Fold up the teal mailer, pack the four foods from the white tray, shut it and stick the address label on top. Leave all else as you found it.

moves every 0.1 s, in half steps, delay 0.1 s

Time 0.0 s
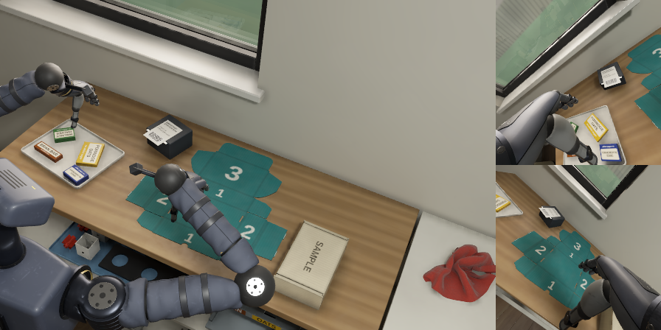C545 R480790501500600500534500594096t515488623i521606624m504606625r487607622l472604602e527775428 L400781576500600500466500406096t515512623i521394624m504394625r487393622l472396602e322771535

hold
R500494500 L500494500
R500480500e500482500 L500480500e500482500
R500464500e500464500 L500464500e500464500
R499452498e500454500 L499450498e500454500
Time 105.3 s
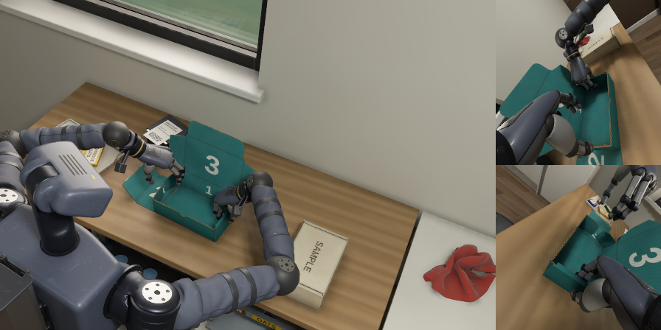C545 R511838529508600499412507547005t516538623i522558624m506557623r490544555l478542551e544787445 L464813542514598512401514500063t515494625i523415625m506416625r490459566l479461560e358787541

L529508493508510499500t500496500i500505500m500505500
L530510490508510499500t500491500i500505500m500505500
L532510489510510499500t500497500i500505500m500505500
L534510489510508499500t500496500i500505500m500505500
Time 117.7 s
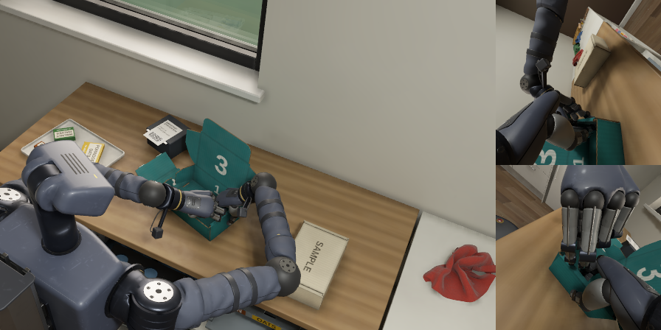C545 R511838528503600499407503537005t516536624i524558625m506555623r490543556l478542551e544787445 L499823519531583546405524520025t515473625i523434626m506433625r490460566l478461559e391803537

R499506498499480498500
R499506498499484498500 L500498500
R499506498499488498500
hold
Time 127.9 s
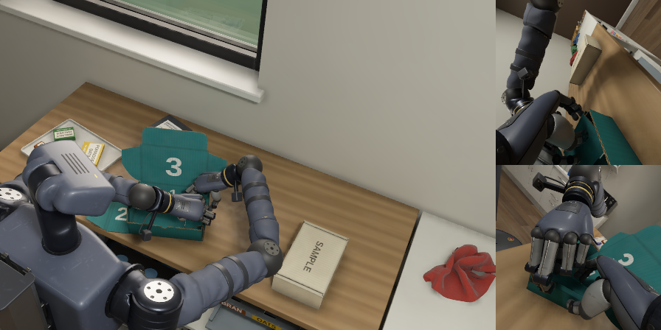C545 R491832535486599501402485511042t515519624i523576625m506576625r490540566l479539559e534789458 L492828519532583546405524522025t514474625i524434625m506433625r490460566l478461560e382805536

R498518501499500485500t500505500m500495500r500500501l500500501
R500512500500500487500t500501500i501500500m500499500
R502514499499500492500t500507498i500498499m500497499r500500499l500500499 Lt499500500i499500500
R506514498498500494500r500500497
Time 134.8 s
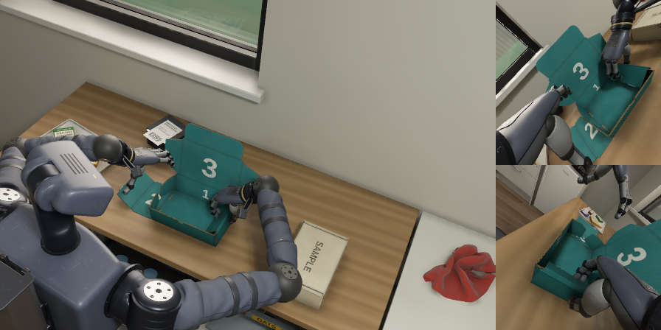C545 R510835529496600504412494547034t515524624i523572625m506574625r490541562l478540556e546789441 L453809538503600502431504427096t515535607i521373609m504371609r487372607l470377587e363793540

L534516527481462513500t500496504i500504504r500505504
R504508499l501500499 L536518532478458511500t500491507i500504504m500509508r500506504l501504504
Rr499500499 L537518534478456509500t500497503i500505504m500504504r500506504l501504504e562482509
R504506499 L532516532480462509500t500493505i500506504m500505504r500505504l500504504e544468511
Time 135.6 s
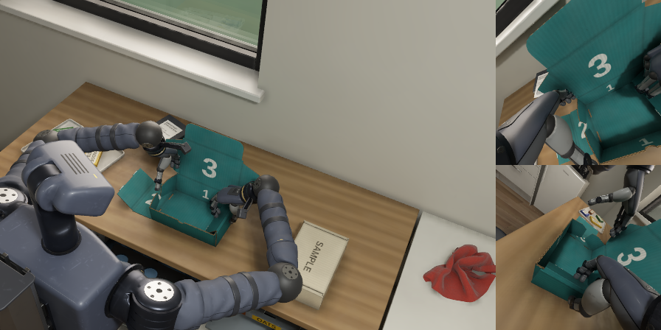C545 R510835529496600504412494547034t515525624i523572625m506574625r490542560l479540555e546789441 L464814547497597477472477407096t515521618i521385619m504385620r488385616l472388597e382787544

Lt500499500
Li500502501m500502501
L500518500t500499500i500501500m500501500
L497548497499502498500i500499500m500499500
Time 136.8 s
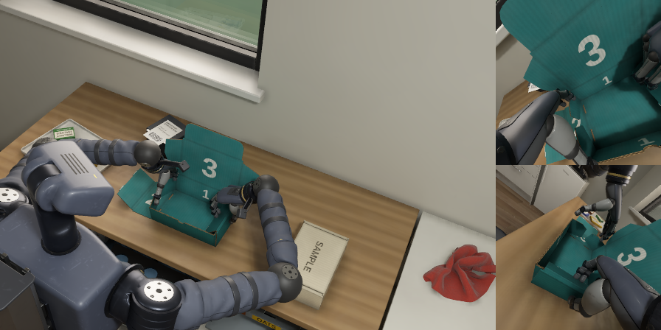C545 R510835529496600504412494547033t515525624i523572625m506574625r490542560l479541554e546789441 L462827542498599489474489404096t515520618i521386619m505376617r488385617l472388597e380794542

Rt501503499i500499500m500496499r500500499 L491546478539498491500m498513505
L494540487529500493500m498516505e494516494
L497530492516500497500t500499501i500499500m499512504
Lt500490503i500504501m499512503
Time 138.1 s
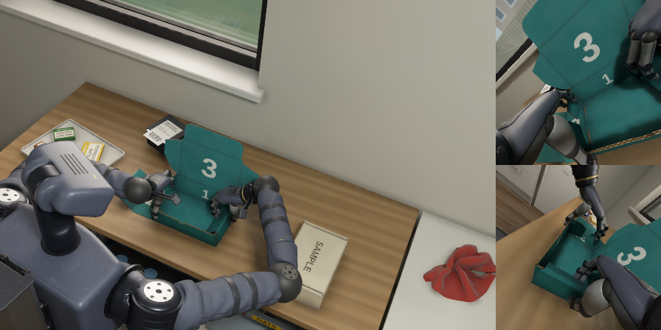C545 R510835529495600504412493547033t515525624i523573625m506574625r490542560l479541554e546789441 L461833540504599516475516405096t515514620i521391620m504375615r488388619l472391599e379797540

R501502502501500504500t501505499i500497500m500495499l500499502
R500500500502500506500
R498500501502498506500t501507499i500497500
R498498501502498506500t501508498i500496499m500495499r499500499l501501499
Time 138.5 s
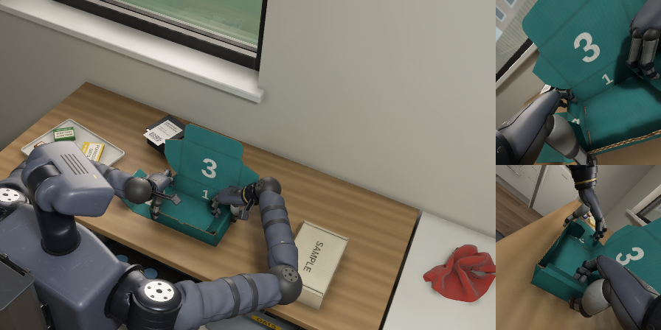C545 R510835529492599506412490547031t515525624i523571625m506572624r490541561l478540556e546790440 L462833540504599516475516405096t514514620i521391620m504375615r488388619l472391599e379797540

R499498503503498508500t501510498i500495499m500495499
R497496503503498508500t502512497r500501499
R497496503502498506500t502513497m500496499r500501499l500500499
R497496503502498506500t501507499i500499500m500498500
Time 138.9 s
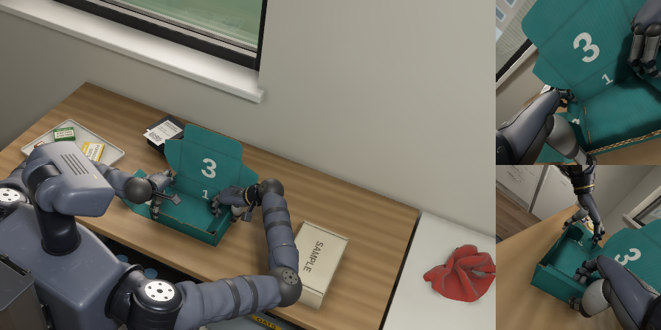C545 R509834529487599507412485545028t515525624i523569625m506569624r490542560l479540554e545791440 L462833540504599516474516405096t514514620i521391620m504375615r488388619l472391599e379797540

R495498504502500506500t500499500i500501500m500501500r500499500l500500501
R494498502502500506500t500499500i500502500m500502500r500499501l500500501
R496498501501498504500t500498500i500504500m500504500
R499500503t500499500i500504500m500504500 Lt501497501
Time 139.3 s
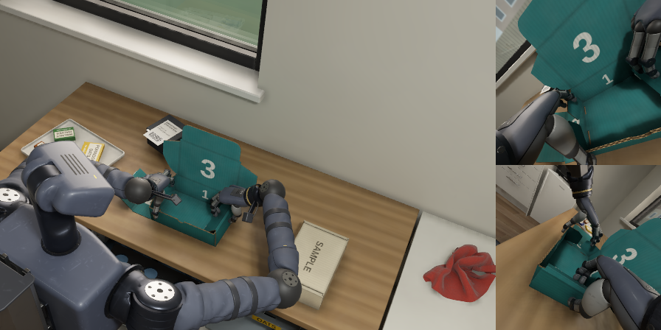C545 R509834529483598509412481544035t514521624i523571625m506571624r490541560l478540555e545792439 L461833540504599516475516405096t514512621i521391620m504378615r488388619l472391599e379797540

R499500504501500502500 Lt501496501i500501501
Lt501495502
R501502502t501502499 Lt501494502i500502501m500508504
Lt501493502i500502501m500509505r500501501
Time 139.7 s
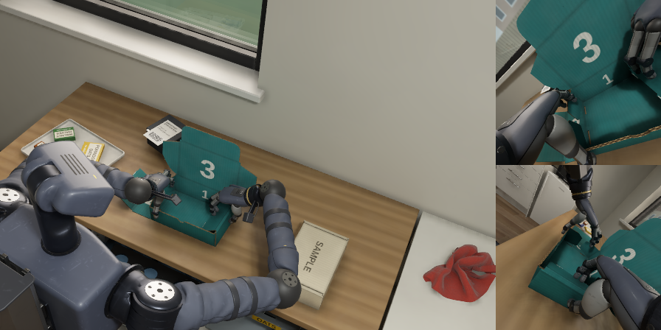C545 R508834529483598509412480544039t514519624i524574625m506574624r490541561l478540555e545792439 L461833540504599516475516405096t515509622i521392621m503379616r488388619l472391599e379797540

Lt500492501i500503501l500501501
Lt500492501i500503501m501510504
R501502504t501503500 Lt500495501r500501501
Lt501500500i500499500m502507503l500501501
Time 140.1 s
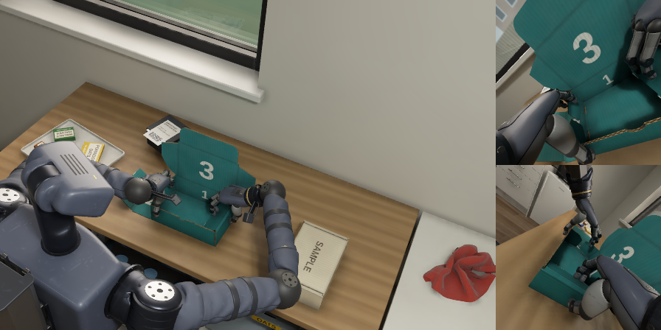C545 R508834529483598509412480544039t515520624i524574625m506574624r490541561l478540555e545792439 L461833540504599516475517405096t515504623i521395622m503382617r488389620l472392600e379797540

Lt500503499i500497499
Rt500503500 Lt500505499i500497499
Lt500506499i500497499m501503503r500501500
Lt501505499i500497499
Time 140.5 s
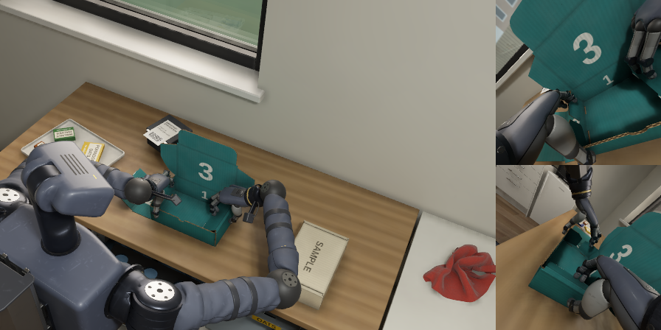C545 R509834529483598509412480544039t515520624i524574625m506574624r490541561l478540555e545792439 L461832540504599516475517405096t514510622i521392621m503383618r488390620l472393600e379797540

Rt500504499 Lt501504499
Lt501504499i500498499
Lt500503499m502504502
Lt500502499
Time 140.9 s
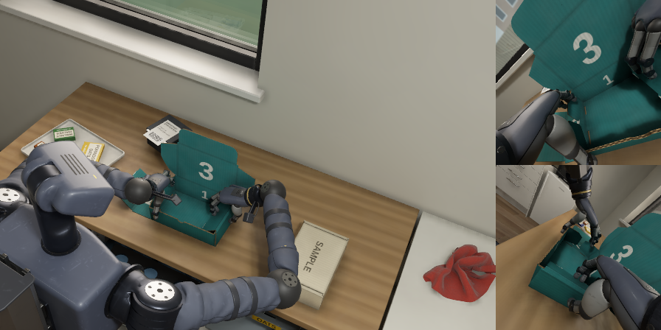C545 R509834529483598509412480544038t515521624i524574625m506574624r490541561l478540555e545792439 L461833540504599516475517405096t515515620i521389620m502381618r488391620l472393600e379797540

Li500499500
L501512502494500502500t500498501i500501501m502506503r500494497l500495497
L502514499494494502500t500494502i500503501m502507503
L506516498496488501500t500493502i500503501r500501501l500501501
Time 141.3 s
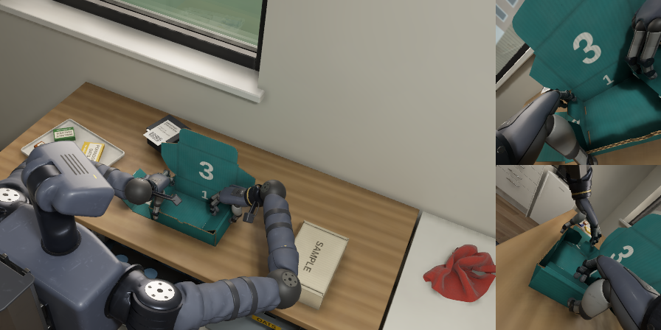C545 R509834529483598509412480544038t515521624i524574625m506574624r490541561l478540555e545792439 L462833540504598517477517404096t514515621i521390621m503380617r488386618l472390599e380798540

Rt499504500 L509516497498484501500t501497501i500501500m501506503
L510518499498482501500i500499500m501506503
L510516499498480501500
L510516499496480501500r500501500
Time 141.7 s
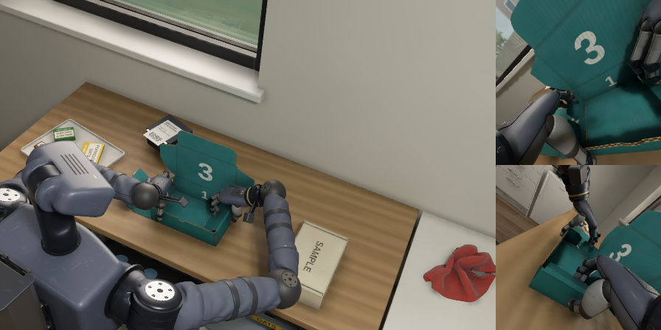C545 R509834529483598509412480544038t514521624i524574625m506574624r490541561l478540555e545792439 L463834539502598520490520403096t514512621i521390621m503380617r487390620l472393601e387800539

L508516499496484501500t501500500e527496498
Rt501504500 L506516500496488501500t501502500i500499500r500502500e520484504
L503514501t501503499m500507503e509490503
Li500499499r500501500
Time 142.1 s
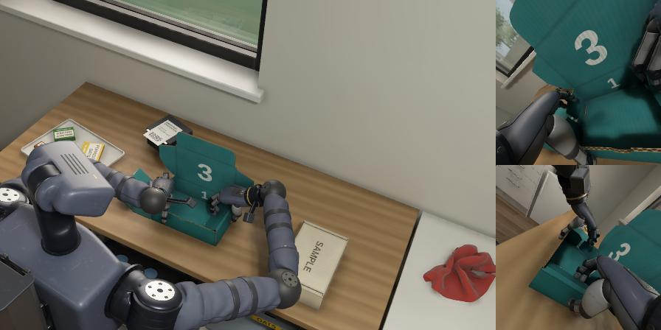C545 R509834529483598509412480544038t514521624i524574625m506574624r490541561l478540555e545792439 L465834539500598522498522402096t514515621i521389621m504378617r487390620l472393601e392798539

Rt501504499 Lt501502499l500501500
Lr501500500
R498502501i500499500 Lt501499501i500500501
R496502495500496500500 Lt501495502i500502501m500509504
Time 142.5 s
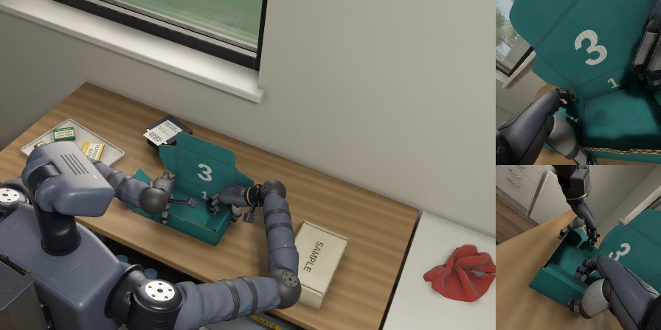C545 R509834529483598509412480544038t514521624i524574625m506574624r490541561l478540555e545792439 L465834539500598522498522402096t514517620i521388620m504378617r487390620l472397603e392798539

R495502491500494500500t501500500m500500501r500500503l500499502
R494504489l500500503
R494506489497496497500i500501500m500497501r500500505l501499504 Lt501500500i500499500
R497508492494498487500t501505500i500499500m500499500r500500503 Lt501502500m500509504
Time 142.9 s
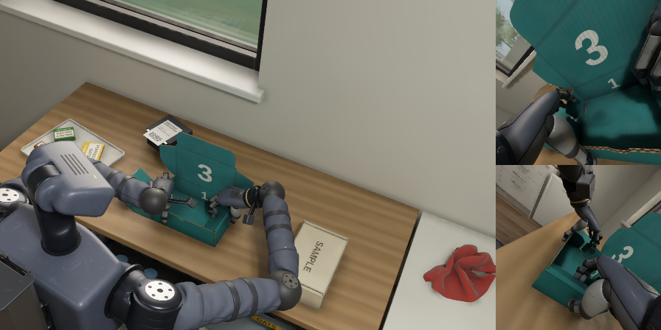C545 R507834527483598508411481541038t514520624i524574625m506574625r490541564l478540558e546793438 L465834539500598522498522402096t515513621i521390621m504377617r488390620l473397603e392798539

R499508496491500480500t501513498i500495500m500496499r500500499l501500499e502476514 Lt501503499i500498499
R502508499488500477500t502519496i499491499m500493498r500500497e501470516
R502506499489500478500m499492498r500500497l501500497 Lm501509504
Rt502516496i499491498m499492498r500500497l501500498 Lt500501500
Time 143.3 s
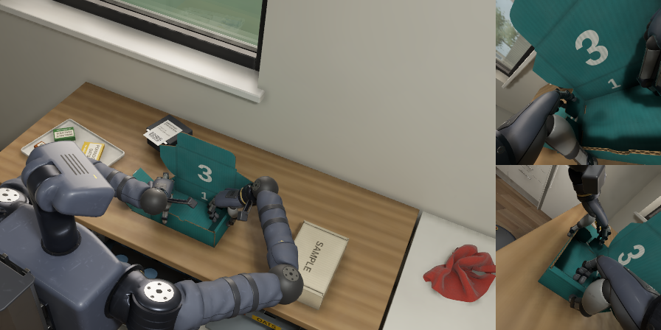C545 R508836525499600501409498542022t515531623i523568625m506567624r490541563l479540557e546788441 L465835539500598522498522402096t515516620i521389620m503377617r488390620l473397603e392798539

Rt501514496i500491498m500494498r500500497l500500498
Rm500495499r500500497l500500498
Rt500511497r500500497l500500498 Lt501500500
Rt499506499i500499500m500500501l500501498
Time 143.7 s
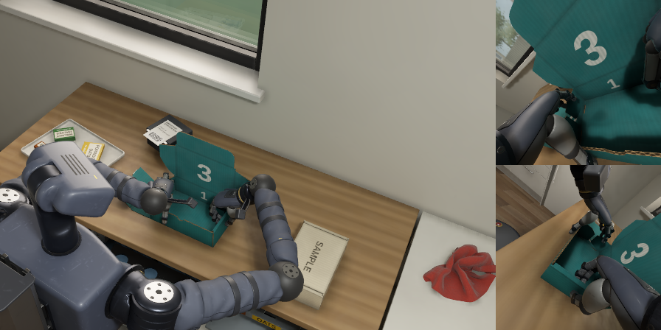C545 R509836525500600500409500542012t516535622i523562623m506562622r490540559l479540554e546787441 L465835539500598522498522402096t514517620i521388620m503377617r488390620l473397603e392798539

Rt499502500i500502501m500502501r500501498l500501498 Lm501509504
Rt499499500m500502501l500501498
Rt499499501i500502501m500502501r500501499l500501499
Rt499499500m500502501r499501500
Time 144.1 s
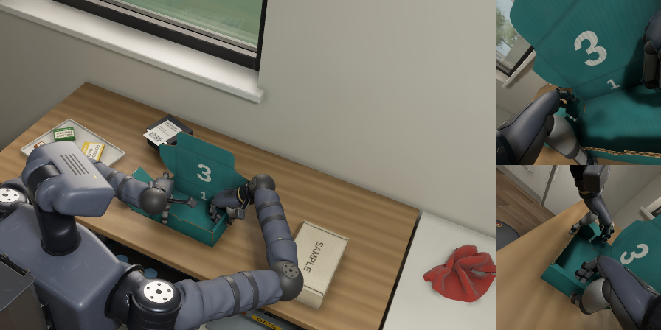C545 R508836525500600500409500542017t515532623i523564625m506564624r490541557l478541552e546787441 L465835539500598522499522402096t515517620i521388620m503376617r488390620l473397603e392798539

Rt499500500r499500502l501500502
Rr500500503l501499503
Rt499500500r500499503l501499503
R501502502501500502500
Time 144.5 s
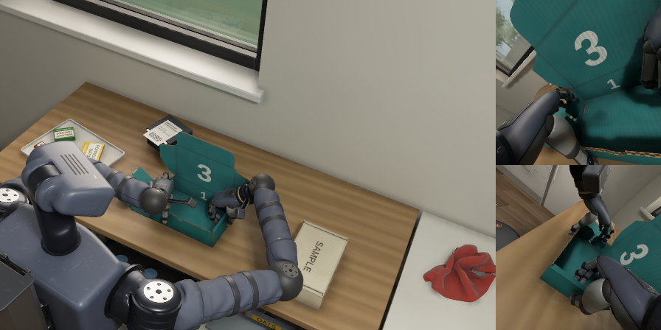C545 R508836525500600500409500542019t515531624i523565625m506565624r490541560l479540555e546787441 L465835539500598522499522402096t515517620i521388620m504376617r488390620l473397603e392798539

R503504501508502518500t500501500r500500499l500500499
R504508501516504537500t500501500m500499500
R506510500516504537500
R504510501513502525500t501499500i500501500m500498501r500499506l500499506
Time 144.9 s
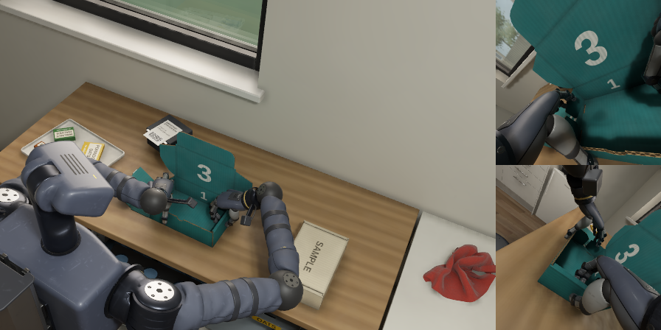C545 R508836525481598509412479543020t514529624i523565625m506565625r490541559l479540554e546794436 L465835539500598522499522402096t515517620i521388620m503376617r488390620l473397603e392798539

R504508501507500515500t501503499i500499500m501500500l500499506
R504510501t501509498i500496499m500498499r500500503l500500502
R506512500t501514496i499494498m500495497r500501498l501500497
R506512500m500495498l501501497
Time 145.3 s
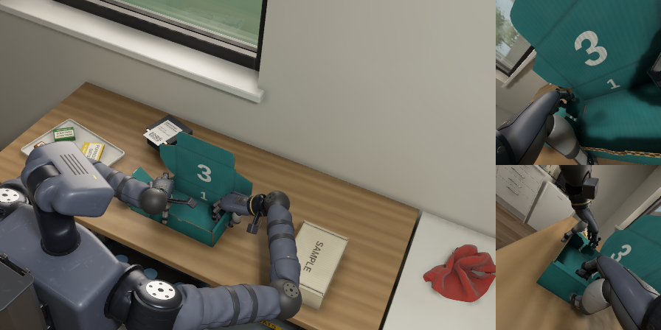C545 R509836525475596513414472542016t515532624i523563624m506563624r490541563l478540557e546796434 L465835539500598522498522402096t515517620i521388620m504376617r488390620l473397603e392798539

R504510501m500497499r500500497l501501498
R504510501i500497500r500501497l500501498
R506512498l500500498
R506512498497502499500t500509498r500501497l500500498
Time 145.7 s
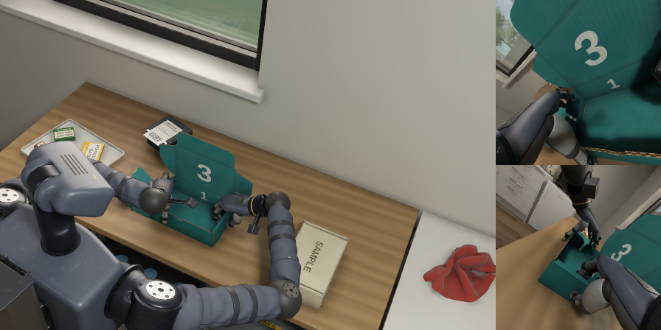C545 R509837525475596513413472541012t515534623i523562624m506562624r490543560l479541554e546796434 L465835539500598522499522402096t515518620i521388620m504376617r488390620l473397603e392798539

R503512501492502490500t500509498i500497499m500497499l500501498
R501512502487502479500i500496499r500500498l500501498
R497514503481500466500m500496499r500500498l500501498e501462527
R495516504477500457500t500508498e497454541
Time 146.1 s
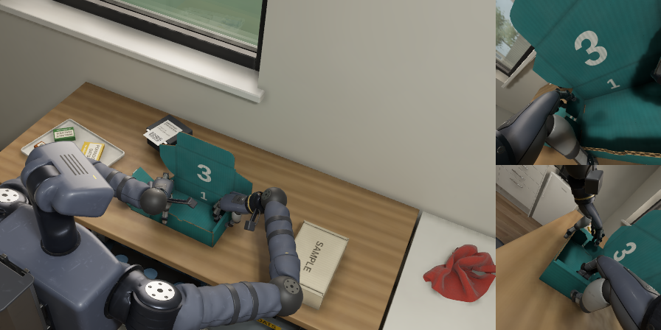C545 R509837525489599506411488543007t515537623i523559624m506560623r490544557l478542552e547791437 L465835539500598522498522402096t515518620i521388620m504376617r488390620l473397603e392798539

R497520503481500466500i499497500r500499499e493468536
R501526502487500481500i499497499
R504536499t500508498i499497499
R506544498t501509497m500498500
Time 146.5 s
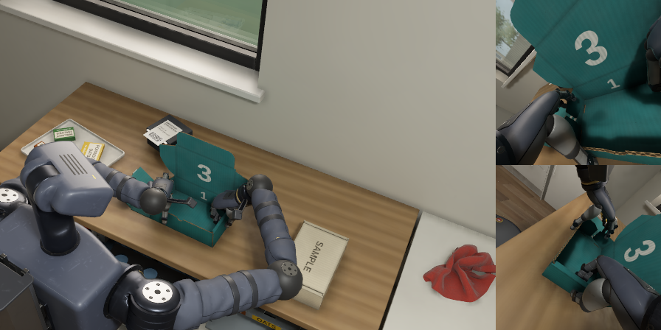C545 R509838525506600499410506543007t515537623i523559624m506559623r490543554l478542551e546787442 L464835539501598522498522402096t515517620i521388620m505376617r488390620l473397603e392798539

R508546497 Lt500502499i500498500r500495497l499491494
R507544496494502500500
Lt500503498i500499499m499511504
Lm499513505
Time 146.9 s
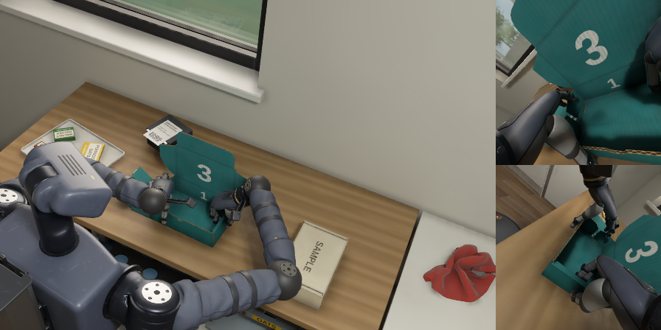C545 R509839525507600500410507544007t516536623i523558624m506558623r490543553l478542551e546787442 L464834539501598522498522402096t515519619i521387620m505376617r488385617l471389597e391798539

R509544495 Lm499515505
R509548495 Lm498517506
R509554495 Lm498518505
R511556494 Lm498519505
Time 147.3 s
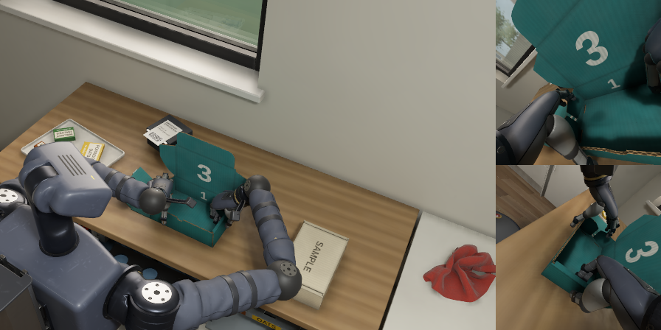C545 R509839526508600501410507544007t516535623i522557624m506558623r490543552l478542551e546787442 L464834539501598522498522402096t515521618i521387619m504379618r488385617l471388597e391798539

Lm499519505
Lm499518505
hold
Lm500517505
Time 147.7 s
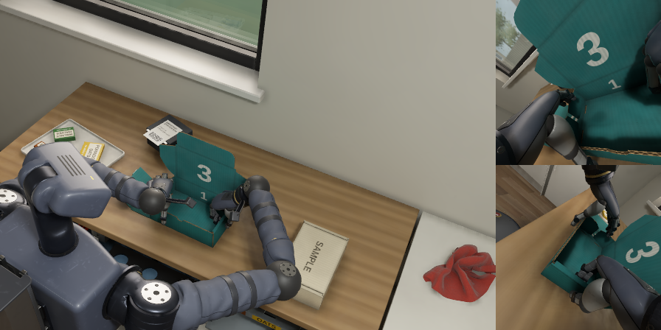C545 R509839526509600501410507543007t516535623i522557624m506557623r490543552l478542551e545787442 L464834539501597523498523403096t515521618i521387619m503384620r488385617l471388597e392798539

hold
Lm500501501
Lm500494499
Lm500491498r500502501
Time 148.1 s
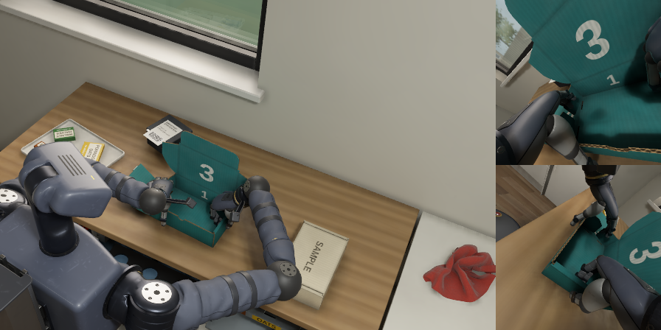C545 R509840526509600501410508544007t516534623i522557623m506557623r490542551l478542551e546787442 L464835538500598520498520402096t515521618i521387619m504398624r487383616l471388597e391799539

Lt500499501m500490498
Lm500489497
Lm499489497r501504502
Lm499490496r502505502
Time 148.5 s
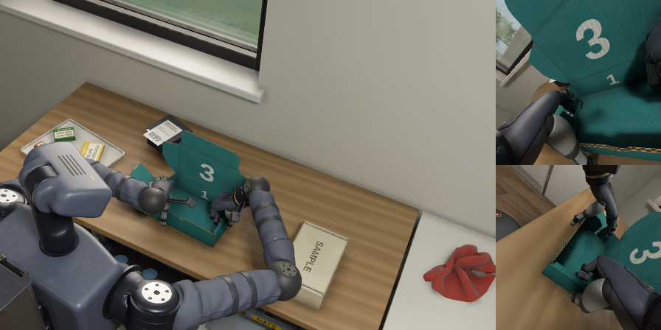C545 R509840526509600501410507544007t516534623i522557623m506557623r490542551l478542551e546787442 L464835538500598520498520402096t515520619i521387619m505391623r486382616l471388597e391799539

Lm499490496r502506503
Rt500513496i500499500m499499500 Lm498490496r503507503
R506538494492500509500t502523491i499494498m499494498r499500506 Lm498490497r503508503
R506522494496500512500t503533485i499488496m499490495 Lm497490497r503509503
R507510496497502518500t504533484i499488495r500501505 Lm497489497r504510504
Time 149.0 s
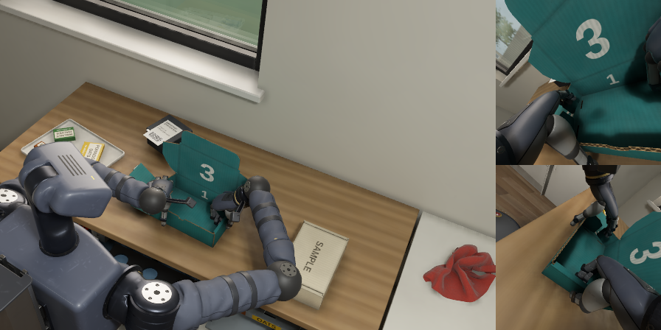C545 R509839525507600501410506543006t516535623i522556623m506556623r490542552l478542551e546788441 L464835538500598519498519402096t515520619i521387619m506388622r486381616l471388597e391799539

R507500496500502519500t504534484i498487495m500489495 Lm496490496r504511504
R507496496501502521500t504534483m500490495
R507500496502502520500i498489495 Lm495490496r504512504
R505502496504502520500 Lm494490496r504513504
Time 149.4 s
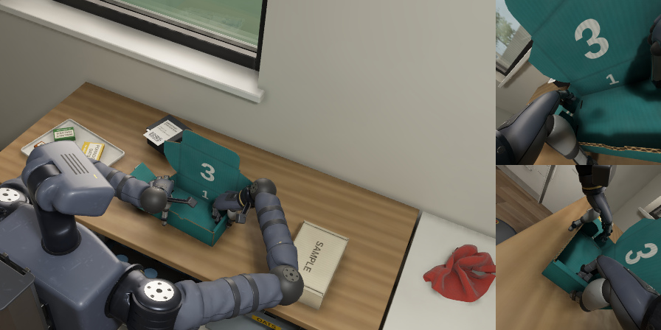C545 R509838525497600504410496542004t515535624i522554624m506554623r490544555l478542551e546790438 L465836539500598519497519402096t515520619i521387619m506387622r486382615l471388597e391798539

R505502496503504516500t505535482m499492495 Lm494489496r504514505
R506504498500504513500i498491496r500499500 Lm493489495
Rm499493496 Lr505514505
Rt505536481 Lt500500499m492489495r505515505
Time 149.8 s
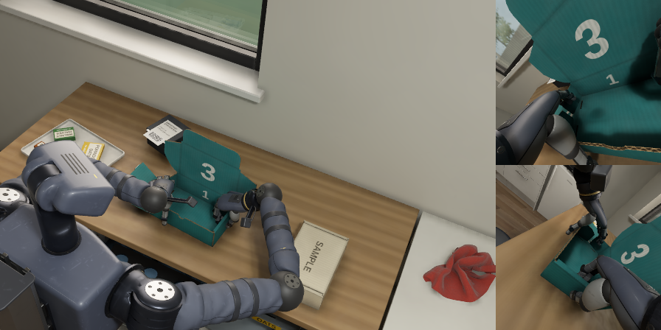C545 R509838525490599507410488542004t515534624i522554623m506553622r490544557l478542551e547792437 L465835539500598519497519402096t515520619i521387619m506387622r486382616l471388597e391798539

Lm492488495r505516505
Rt504535482
R504508499493504498500t504531485i499494497m500495497 Lt501500500m491487494r505517505
R500510500487504487500t503529487i500495498m500497498
R500518500486504482500t503526488i500496498e497478522 Lm490487494r506518506
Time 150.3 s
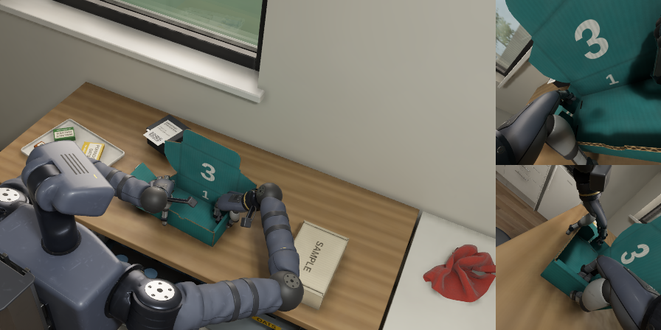C545 R510838525494600505410492542004t515535624i522554623m505554622r490544556l478542551e546790439 L465835539500598519497519402096t516520618i521387619m506388621r486383616l471388597e391798539

R500526500487502481500t503525489m500497498 Lt500500501m490486494
R502532499489502485500t503524490m500497499
R502538499488502489500t503522491m500497499 Lt499499501m489486494r506518505
R504540499490502495500t502521492m500496499 Lm489486494
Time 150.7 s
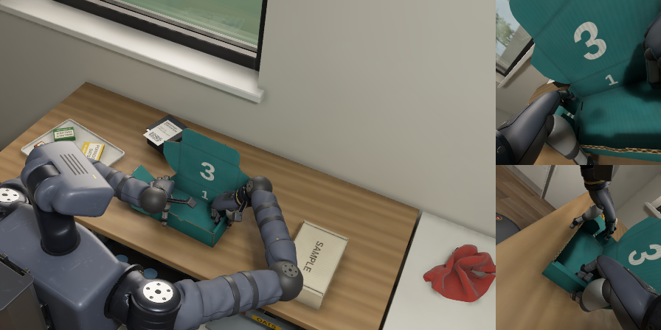C545 R509839525508600499410507543004t515536624i523555623m506555622r490543554l478542551e546786442 L465836538500598519497519402096t516521618i521387619m505387621r487385618l471388597e391798539

R505538496
Lt500499500r506516504
Rt502521492i499496499m500497499 Lm489486494
Lm488486494
Lr506516503
Rt502520493 Lt500501500
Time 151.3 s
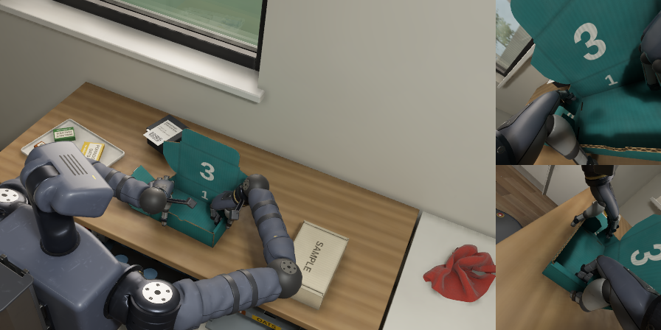C545 R509839525510599499410510543004t515535624i522555623m506555622r490543553l478542551e545786443 L465836538501598519496519402096t515520619i521387619m505387621r487386617l471388597e391798539

R505530496495502504500t501516494i500498499m500499500
R505520496497502509500t501513496i500499500m500500501 Lm488485494r507516503
R503516497497502509500t501511496i501500500m500501501 Lm487485493
R502516499496500508500t501510497r499500502
R500516500t500505499i500499500r500500501 Lr507515503
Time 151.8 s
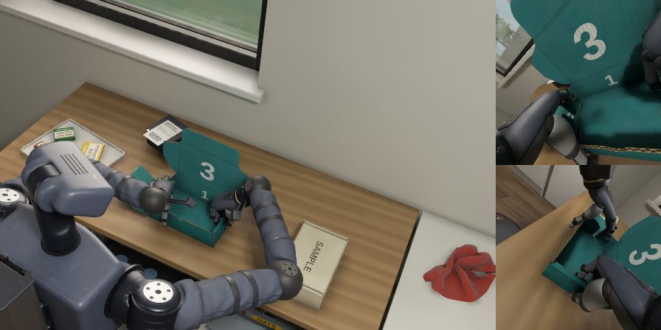C545 R509839525506600499410506543006t515535624i523556624m506556623r490543554l478542551e546787442 L465836539501598519496519402096t515521619i521387619m505387621r487386617l471388597e391798539

R498516501497502503500t501500500i499500500r501500500
R498516501t500499500i499502500m500501500r501500500 Lt500499500m487484493
R498514501t500502499i500500499m500499499r500500501
R497510499t500501499i500501500m500500499r499500501 Lm486484493
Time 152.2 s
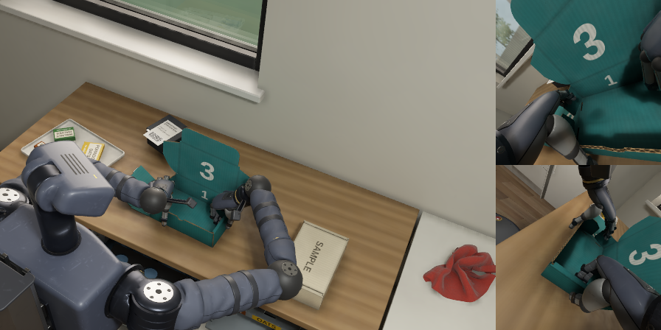C545 R509839526506600499410506544010t515532625i523557623m506556623r491543553l478542551e545787442 L465836539501598519496519402096t515520619i521387619m505387621r487386617l471388597e391798539

R499502498t500499499i500503500m500503500 Lt501500500r508515503
R501492497i500502500 Lr508514503
R502478499i500501500 Lm486483493
R502478499
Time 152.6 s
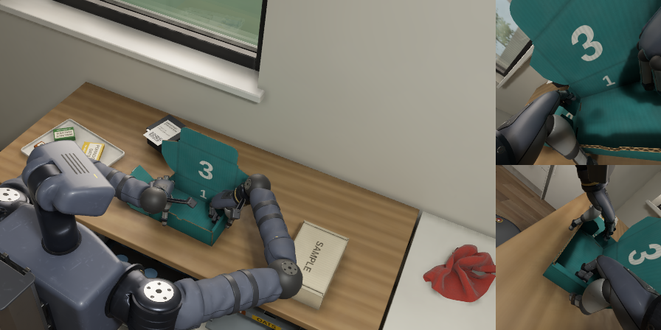C545 R508837526505600498410506544014t515531624i523560624m506560623r490543554l478542551e546786442 L465836539500598519497519402096t515520619i521387619m503386621r487387617l471388597e391798539

Ri500498500m500498499 Lr508513503
Lt500501500m488484493
Ri500497499m500497499 Lr508512503
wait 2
R501498497500502500500t500499500 Lr509512503
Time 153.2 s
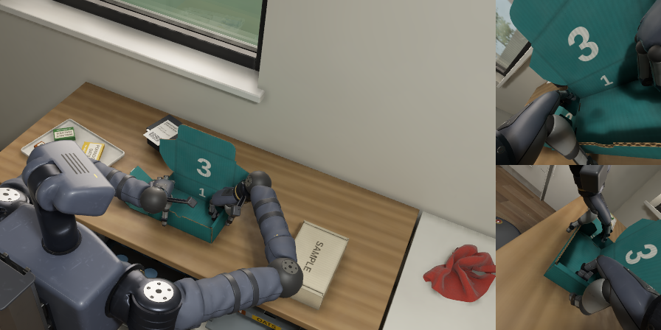C545 R508836526505600498410505544014t515531624i523560624m506560623r490543554l478542551e546786443 L465836539500598519497519402096t515521619i521387619m503386621r487387617l471388597e391798539

R499496498500504500500i499497499m500497498 Lm489484493r509511503
R499494498500504500500t500497500i499498499m500499498
R499472498i500502500m500502500r500498504l500500503
R500444500499502498500t500498501i501505501m500505501r500497507l501498505 Lt501499499
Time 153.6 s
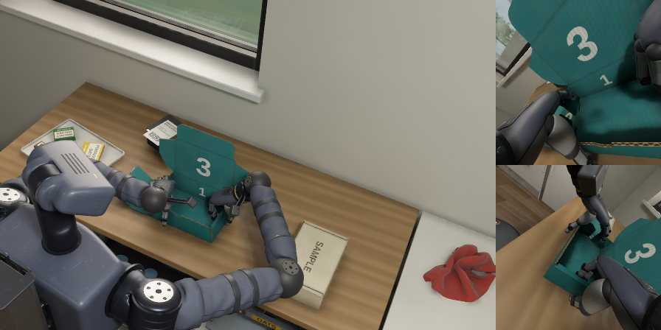C545 R508833526504600498411505546018t515528624i523561624m506561623r490543555l478542552e546785442 L465836539500598519497519402096t515521619i521387619m503385621r488386617l471388597e391798539

R508430497499500496500i501505501m500505502r500498505l500499503e507462502 Lr508511503
R519430494i501504500m500503501r500499506l501498504e509458497
R521450493497500499500i500502500 Lt501500500r508510502
R513476496i500499500r500500504l501499503 Lm488488494
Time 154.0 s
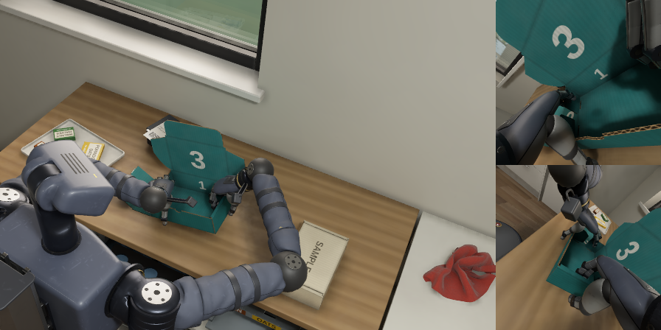C545 R510820525506600497411507546029t515527625i524571626m506572626r490540563l479539557e547778442 L465835539501598519497519402096t516520618i521387619m505383620r488386617l471388597e391798539

Ri500496500m500495499 Lr508510502
Rm500494499r500500502l500500501 Lm487489495
Ri499494499m500493498l500500501
R504510499i499494499m500492498 Lt500500501m486490496
R504528499i499494499m500491498 Lt499500501r508509502
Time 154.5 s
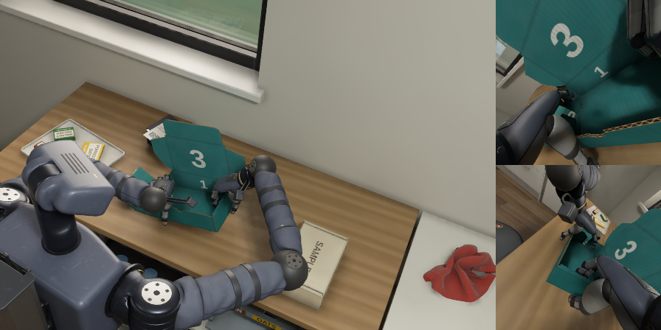C545 R510820525506600497411507546028t515527625i524570626m506571627r490540566l479539559e547778442 L465835539501598519497519402096t517520618i521387619m505383620r488386617l471388597e391798539

R502542499i499494499m500492497 Lm486491496
R502546499m500492497
R500540500i500495499m500493497 Lt499499500m486491496
R498534501 Lm486491496
